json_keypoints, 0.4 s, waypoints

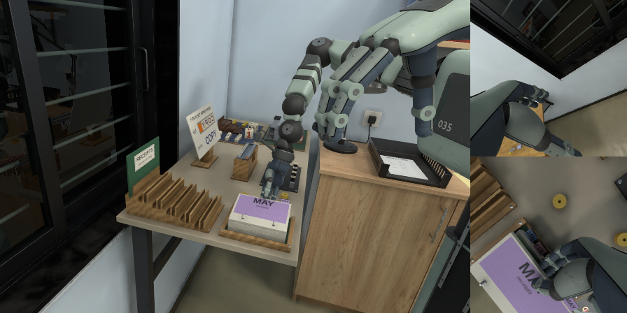R 437 -211 887, 40 77 -49, -7 -51 -86, 13, tips 13 27 105, 18 54 105, 4 52 105, -11 54 102. L 493 241 1244, 0 0 -100, -100 0 0, 81, tips 13 10 103, 18 -89 104, 3 -89 105, -11 -90 102. Base. Camera 661 472 1315, -17 -90 -40, -98 15 8
{"right": {"points": [388.2, -303.1, 946.4, 437.7, -202.0, 901.5, 435.4, -219.2, 872.8], "thumb": [12.7, 27.1, 104.5], "index": [17.6, 54.1, 105.3], "middle": [4.1, 52.3, 104.9], "ring": [-10.5, 53.7, 102.2]}, "left": {"points": [493.1, 241.4, 1364.5, 442.5, 241.4, 1244.6, 543.1, 241.4, 1244.4], "thumb": [12.6, 10.3, 103.3], "index": [17.7, -89.0, 104.3], "middle": [3.4, -89.5, 105.3], "ring": [-10.6, -90.1, 102.1]}, "base": [0.0, 0.0, 0.000]}

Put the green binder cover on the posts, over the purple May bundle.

{"right": {"points": [397.0, -324.7, 984.3, 438.2, -223.4, 931.4, 438.5, -246.5, 901.1], "thumb": [12.7, 24.1, 104.5], "index": [17.6, 54.7, 105.3], "middle": [3.0, 54.3, 104.9], "ring": [-10.5, 55.9, 102.2]}, "left": {"points": [492.3, 240.5, 1365.0, 441.9, 240.5, 1245.0, 542.5, 240.5, 1245.0]}}
